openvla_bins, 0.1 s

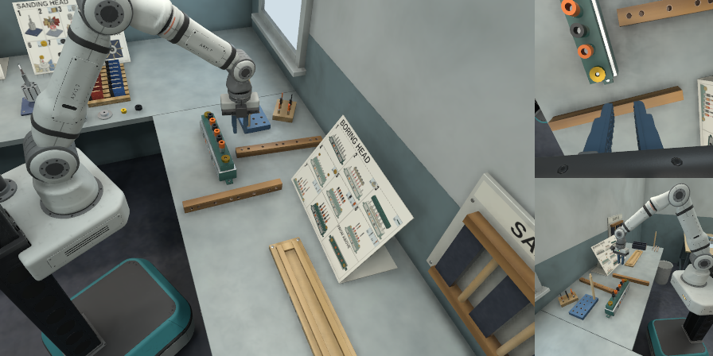R -86 -156 1224, -5 68 73, 98 -9 15, 21. Base. Camera 1019, 4 -68 -73

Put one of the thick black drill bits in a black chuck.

128 128 128 128 128 128 49 128 128 129
